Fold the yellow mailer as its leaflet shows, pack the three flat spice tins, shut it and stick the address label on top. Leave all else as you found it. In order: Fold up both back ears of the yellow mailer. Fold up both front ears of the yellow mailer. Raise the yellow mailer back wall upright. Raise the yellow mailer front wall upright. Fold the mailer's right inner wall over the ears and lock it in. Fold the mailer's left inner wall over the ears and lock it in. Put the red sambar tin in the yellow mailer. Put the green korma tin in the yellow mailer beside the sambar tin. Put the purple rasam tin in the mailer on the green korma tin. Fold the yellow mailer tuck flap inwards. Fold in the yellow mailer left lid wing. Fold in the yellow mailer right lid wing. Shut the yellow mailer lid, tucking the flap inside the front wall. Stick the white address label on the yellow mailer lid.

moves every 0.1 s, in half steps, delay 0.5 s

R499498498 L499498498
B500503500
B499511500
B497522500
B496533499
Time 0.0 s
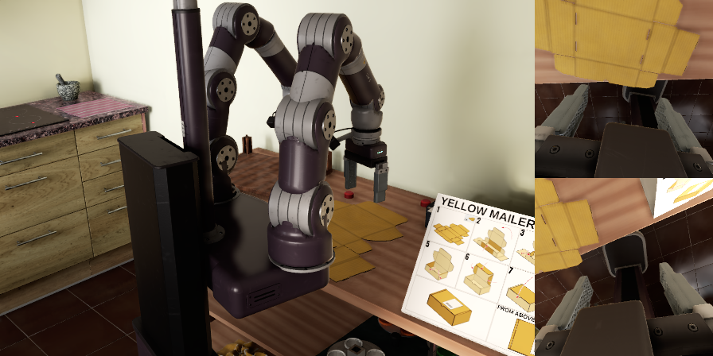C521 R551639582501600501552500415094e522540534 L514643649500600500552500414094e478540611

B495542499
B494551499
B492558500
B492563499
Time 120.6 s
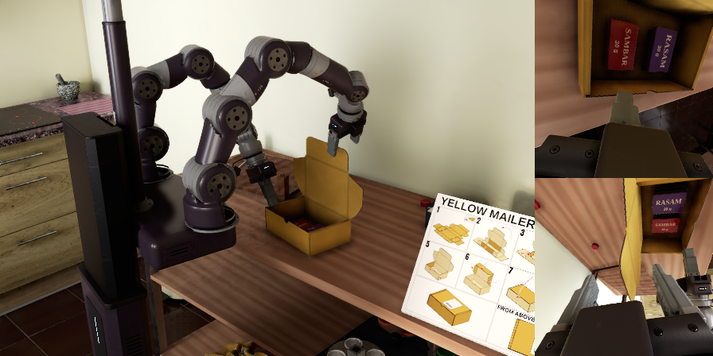C521 R548635662496586551419527448076e495559601 L497685674535590472544459420000e444574676

hold
R497514506500500500460 L497512499
R495528516500500500460 L497524499
R496538522500498500468 L497524499
R498536522 L498518501
R497534520 L497516499
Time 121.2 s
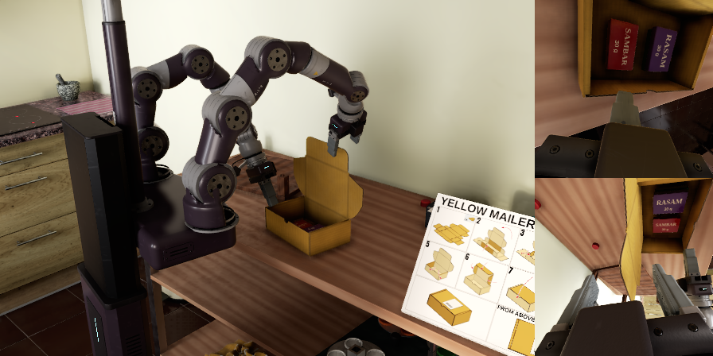C521 R549635662496586551419527448076e495559601 L497685674535590472544459420000e445574676

R496532518 L497514499
R497520511 L496512497
hold
hold
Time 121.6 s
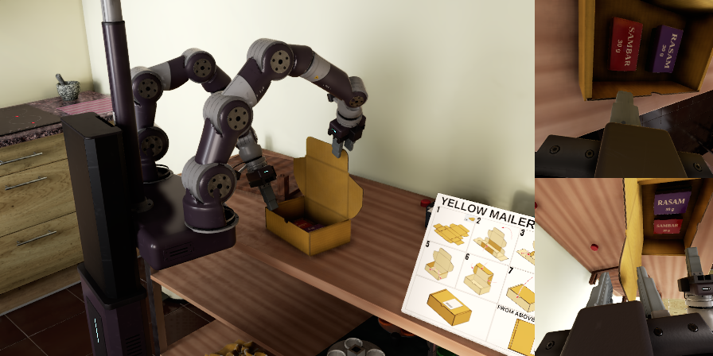C521 R548641666495586551419527447032e498562604 L497689674534590472544459420000e446577677

R500498500
R500498500500500500468
hold
hold
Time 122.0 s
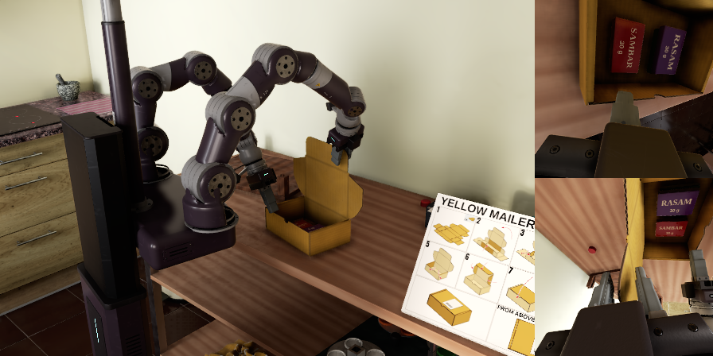C521 R548647669495586551419527447032e500564606 L497691674535589472544458420000e446578677

R500496500501500497500
R500496500502500495500
R496500497507500487500
R494504497514500479500
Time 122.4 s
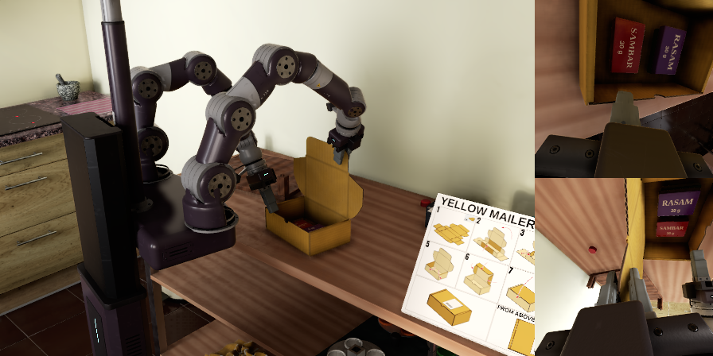C521 R548647669495586551419527447008e500564606 L497691674535589472544458420000e446578677

R494504497517500473500
R496506497520500469500
R500508500520500466500
R502510499522500465500
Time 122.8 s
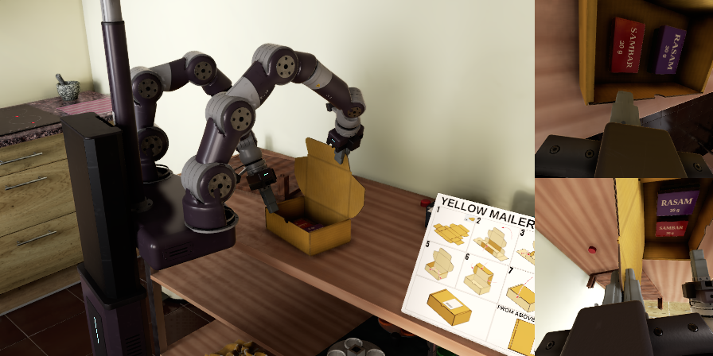C521 R548647669496585552419528448006e500564606 L498691674535589472544458420000e446578677

R502510499520500466500
R502512499519502467500
R505514502520502469500e483538489 Le505506502
R509516504520500469500
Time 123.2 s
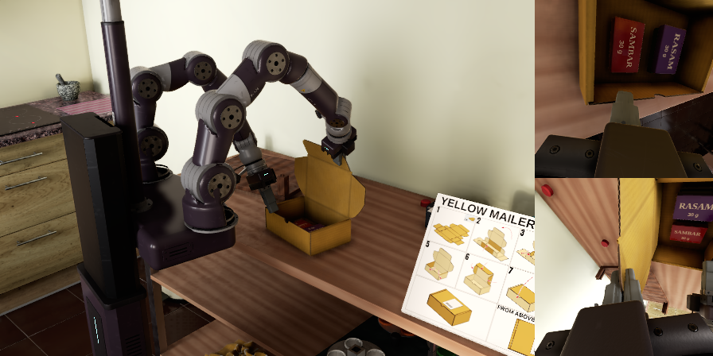C521 R547648668514575564429553454006e493562602 L497691674535589473544458420000e446578677

R514518509521500468500
R517520511521500468500
R527526520520500469500
R537532526521500471500
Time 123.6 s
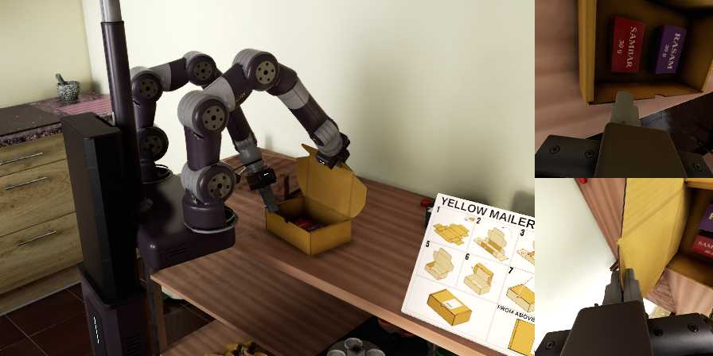C521 R547649668531559575445575464006e487568598 L497691674535589473544458420000e446578677

R536534524518500474500
R523530517513500482500
R497508499499498503500
R471486484487498523500
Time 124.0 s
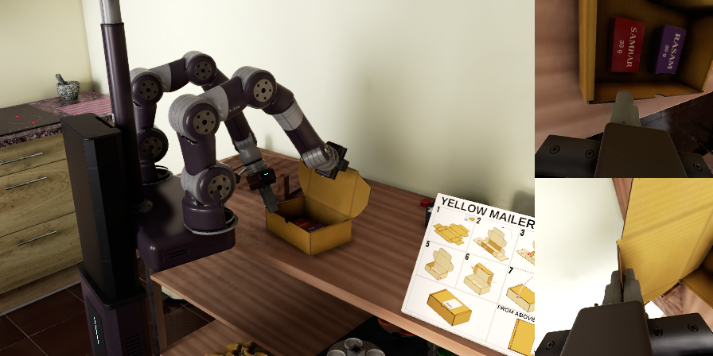C521 R550652670543540581463590476006e487576598 L497691674535589473544458420000e446578677

R455476472481500533500
R449476469480500531500e463428477 Le504506498
R445482466484500525500
R445490466489500517500
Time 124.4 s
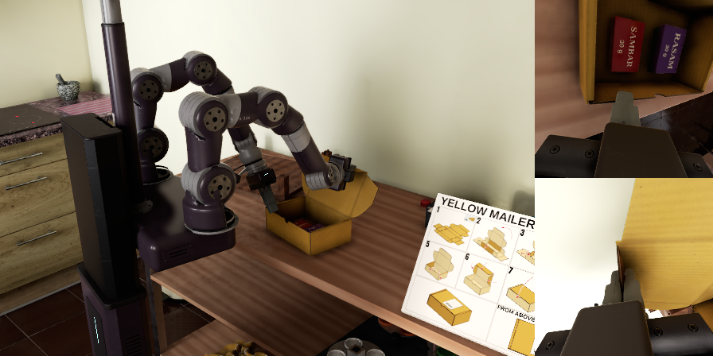C521 R557656674548522585480597486006e493589602 L497691674535589472544458420000e446578677

R446498468
R456502474 L496504500
R485498492493498513500 L496476509502504499500
R513494511486498525500 L497448524505508497500
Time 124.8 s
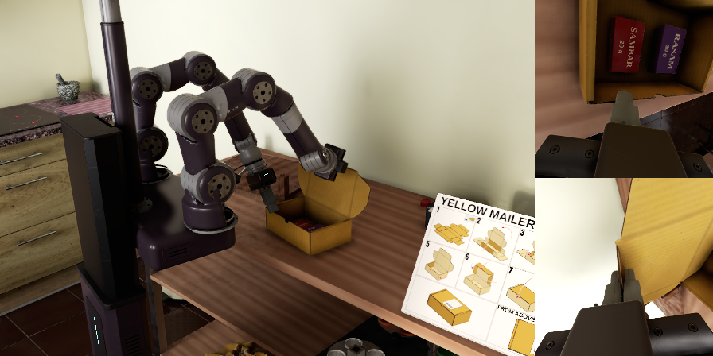C521 R546651667541544580460587473006e485574597 L497691674535589473544458420000e446578677

R517494516488500520500 L507446546509518491500
R508498507 L512464560511526487500
L513478566514530483500
L515478565516528483500
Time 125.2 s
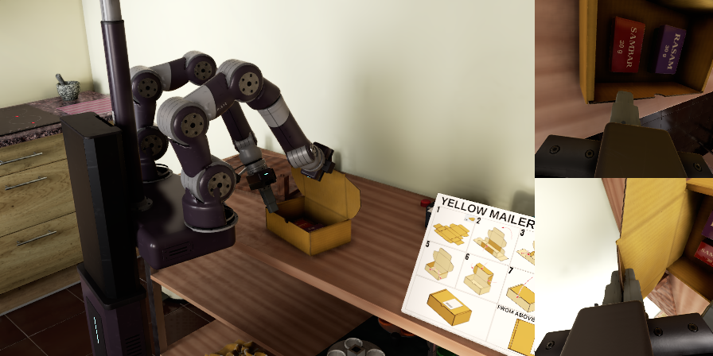C521 R538650662540547579456585471006e479571593 L497690674535589472543458420000e446578677

L515478565516528483500
L515478565516530483500
L515480565515530481500
L515480565515528481500
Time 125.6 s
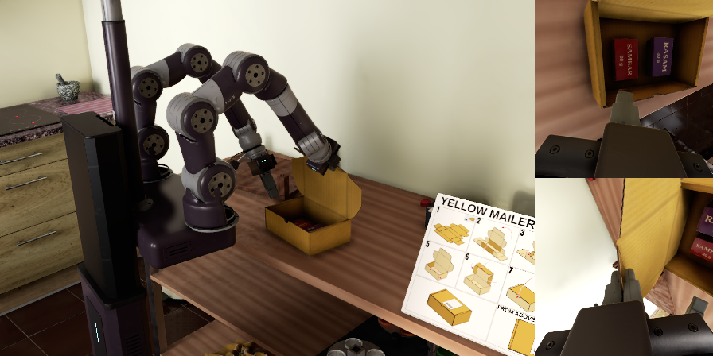C521 R541649664534556576448578465006e482566595 L499681686538588473525462411000e442574681

L514478563516528483500
L515478562516528483500
L517478566516528483500
L522480566514528483500
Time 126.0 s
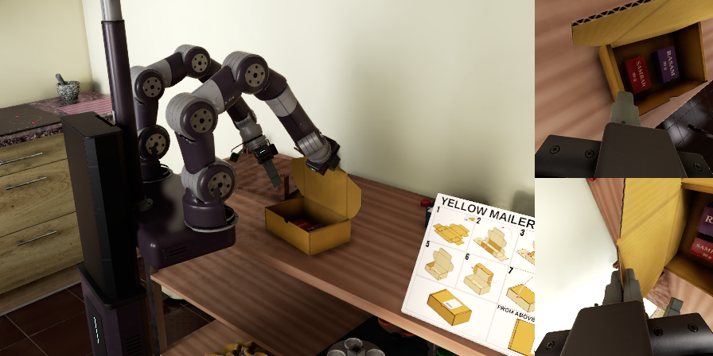C521 R541649664534556576448578466006e482566595 L503677700544586473501470405000e441576687

L540484562511520487500
L555490552507512492500
L541494530
L516498509
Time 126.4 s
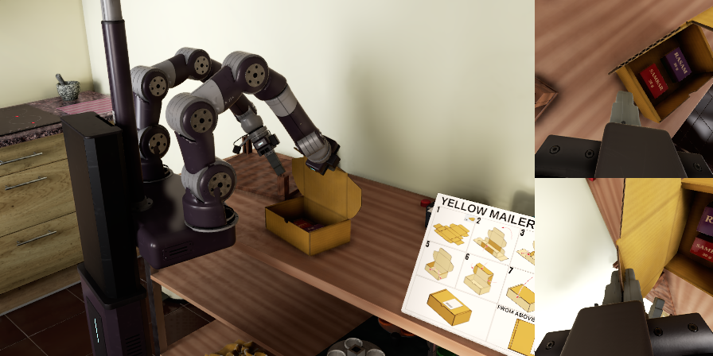C521 R541649664534556576448578466006e482566595 L506672714549582472478481404000e441579694

hold
hold
L499498498
hold
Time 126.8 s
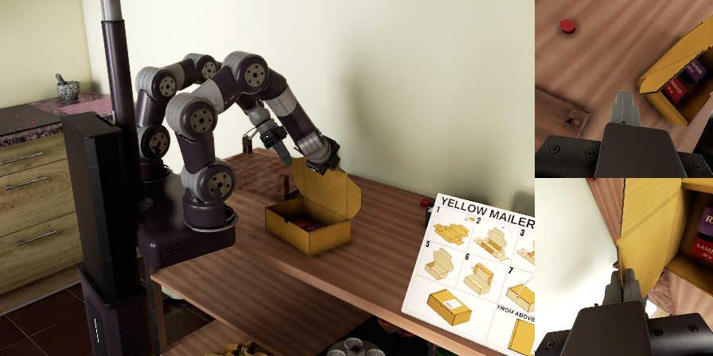C521 R541649664534556576448578466006e482566595 L514670724551581471466488407000e444583700

L501498497
L507498483
L512498471500498500500
L510498467
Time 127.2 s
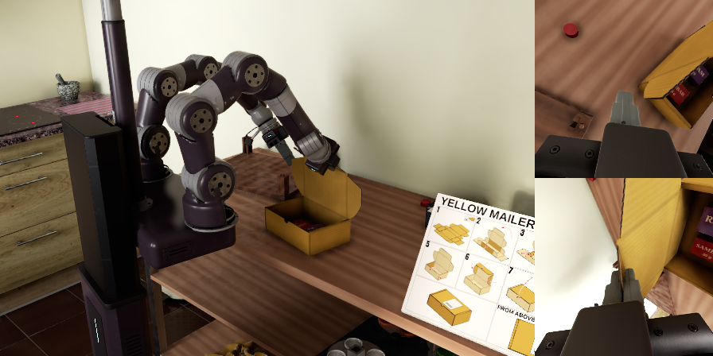C521 R541649664534556576448578466006e482566595 L515670725551581471466488407000e446584700

L504498470
L494498476
L482500483
L476498481
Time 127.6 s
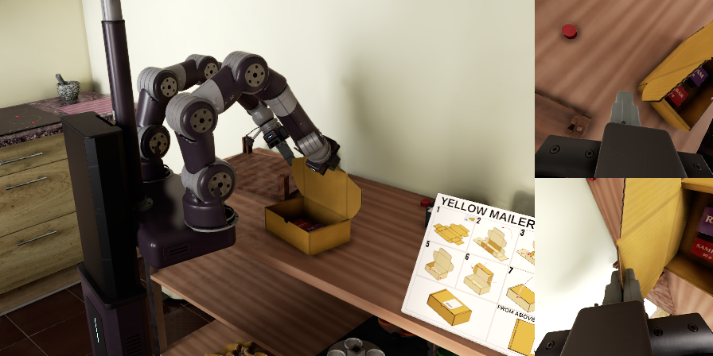C521 R541649664534556576448578466006e482566595 L516670723551581471466488407000e446584700

L474498478
L475500470
L477500467
L483508459
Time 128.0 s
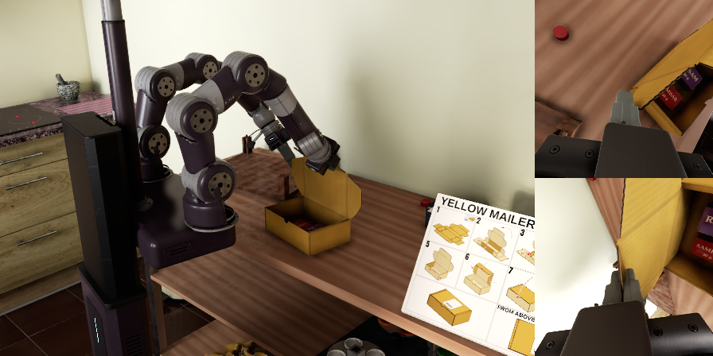C521 R541649664534556576448578466006e482566595 L516670717552581472467488406000e446583696

L488514457
L493512454
L500510454
L507502458
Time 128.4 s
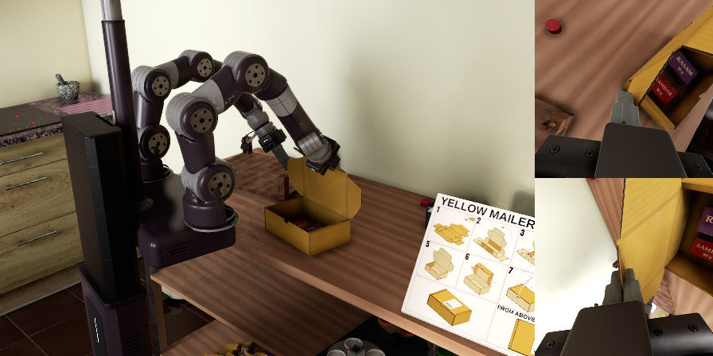C521 R541649664534556576448578465006e482566595 L511670712552581472468488406000e442579692

L511500462
L514500467
L517498473
L519498476
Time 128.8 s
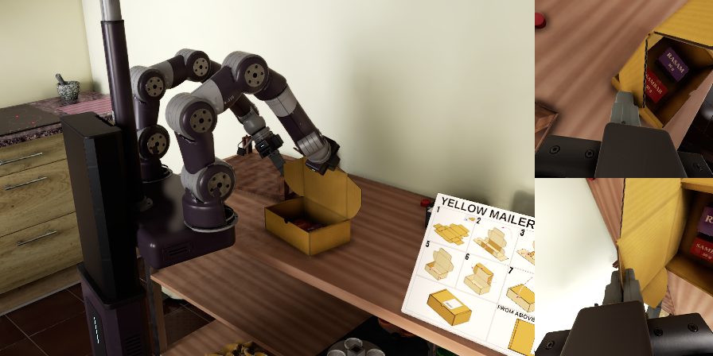C521 R541649664534556576448578466006e482566595 L509672703552581472467488406000e441578688

L516498483
L498498501
L479498520
L473498535
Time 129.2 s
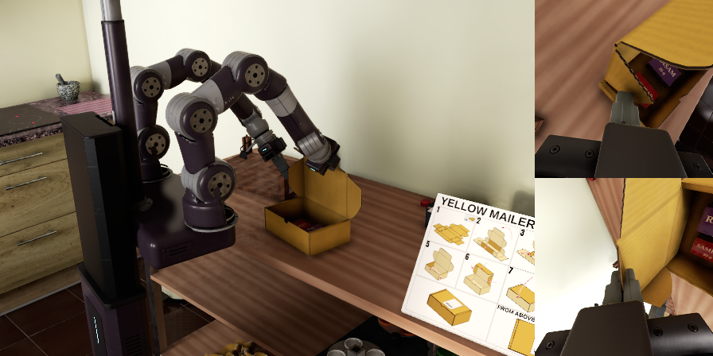C521 R541649664534556576448578466006e482566595 L512672697552581472467488406000e442578685

L477500537
L485500526
hold
hold
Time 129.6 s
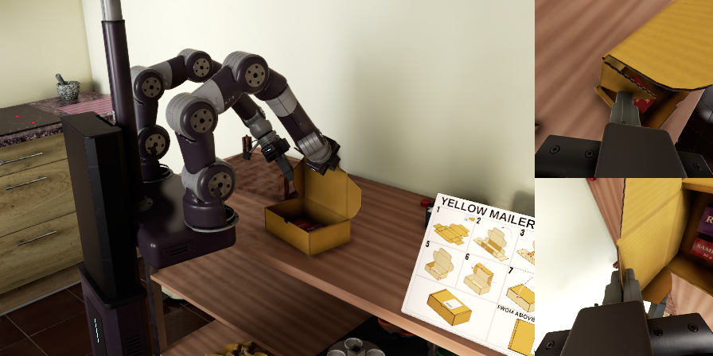C521 R542649664534556575448578466006e482566595 L512672697552581472467488406000e442578685

hold
hold
R497500499501500502514 L474498512497494504500
R495498496 L450496520495486507500
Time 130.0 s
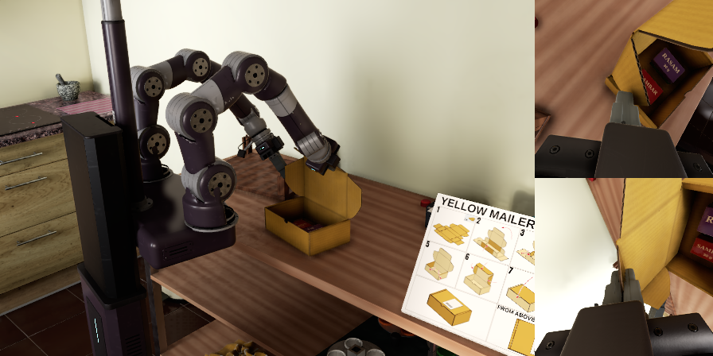C521 R541649664534556576448578466006e482566595 L509673702552581471467488406000e441578687

R488482477 L447496503491478512500
R479464457 L459498479486474517500
R474458444500498500500 L471502459484470517500
R478460442498494496500 L481508449485470519500
R489478449496486488500 L494516442485470519500
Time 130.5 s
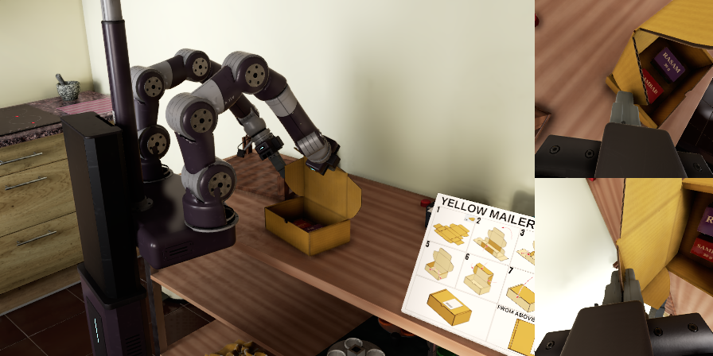C521 R541650664534556576447578466020e482566595 L506672704551581472470486406000e438577688

R496496459493476483500 L501524434485470519500
R502508465491472480500 L505528429484470517500
R505510468493470479500 L508528427484470517500
R505510468493470479500 L509528425484470517500
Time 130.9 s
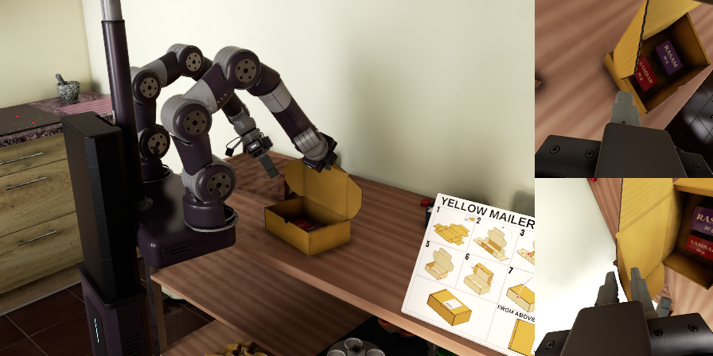C521 R537643655533556576448578465020e475561588 L499673699548584474491475404000e436573684

R503510469492470477500 L509530425484470517500
R504512470492472477500 L508532430486472517500
R505512472492472477500 L506536440487476514500
R507512476490472478500 L505536463490484507500
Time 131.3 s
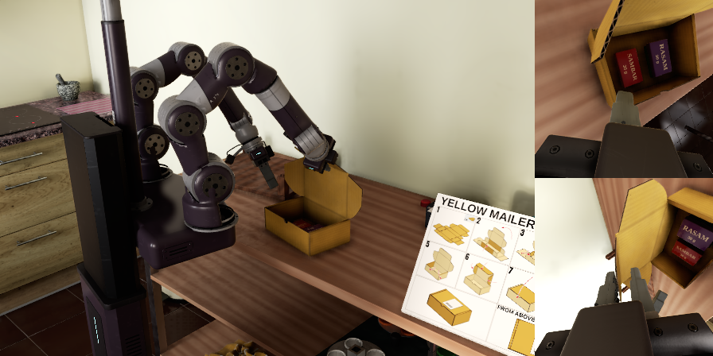C521 R537642648529556578462581455020e475560586 L499677687542587475513466407000e438572680

R507512480490472478500 L501532486
R509514484492472477500 L497526499
R509514484492470477500 L496520502
R513514486490470478500
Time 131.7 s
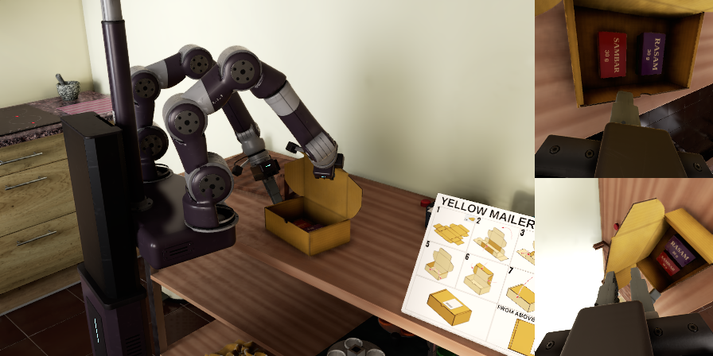C521 R538645640520557580489582444020e481563584 L501685671535590474540460417000e447575673

R515516490490472478500 L496514500
R516518496493472479500
R517518498492472477500
R518518499490472478500
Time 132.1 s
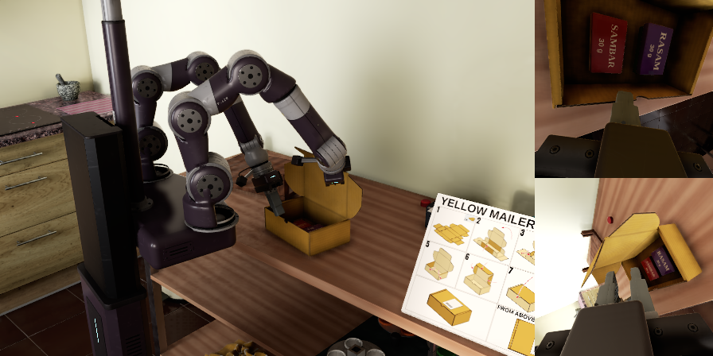C521 R540648636513559580515579440020e486565583 L502691667535589473545458421000e449579673

R519518501490472478500
R521518505492472477500
R522518506492472477500
R522518506490472478500
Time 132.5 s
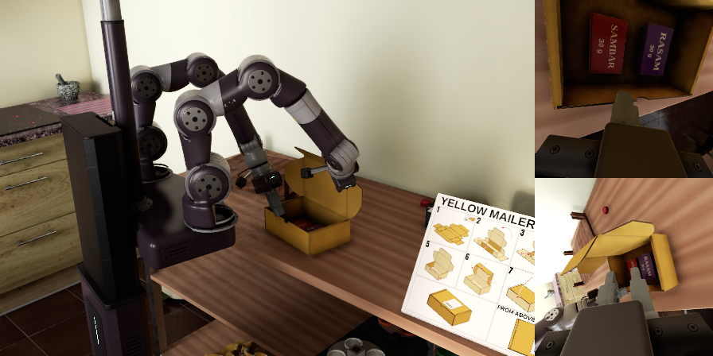C521 R543652634506562578537572441020e491568583 L502691667536589472544458421000e448579673

R522520506490472478500
R523520508492472477500
R523520508492472477500
R522520506492472477500
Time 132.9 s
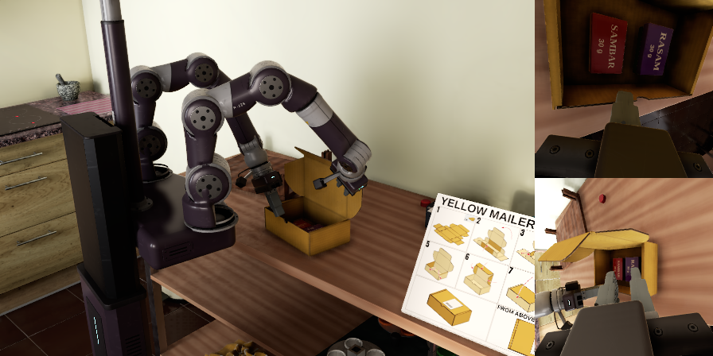C521 R547656634501566575560560447020e497571584 L502691667536589472545458421000e448579673

R522520506492472477500
R523520508492472477500
R524520507490472478500
R527520508490472478500
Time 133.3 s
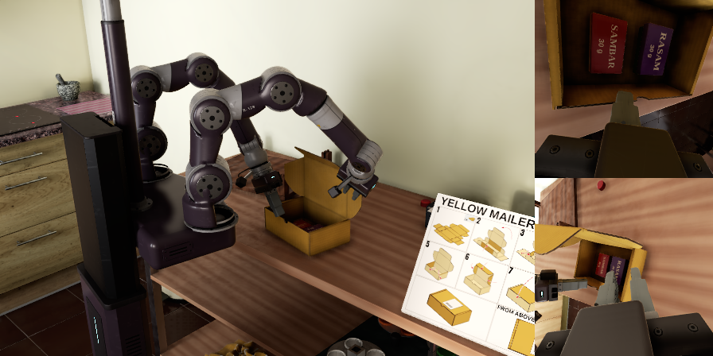C521 R553661635496571570580544460020e503576587 L502691667536589472545458421000e448579673

R533518514492474477500
R546514527495480482500
R554510537496486488500
R539504529
